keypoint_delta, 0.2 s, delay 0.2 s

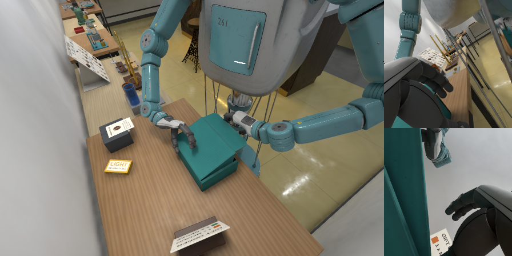R -66 527 377, 31 59 -75, 68 -68 -26, 80, tips 13 -1 124, 21 94 125, 4 94 126. L 137 530 475, -18 88 44, 65 44 -62, 53, tips 16 -13 124, 22 -81 126, 5 -81 126. Base. Camera 631, -6 74 67, 100 7 0

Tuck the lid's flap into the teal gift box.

R501500500503498500497504502t505501500i500499500m500500500 L480509489469504479465496482t500500500i500500500m499499500 B500500500
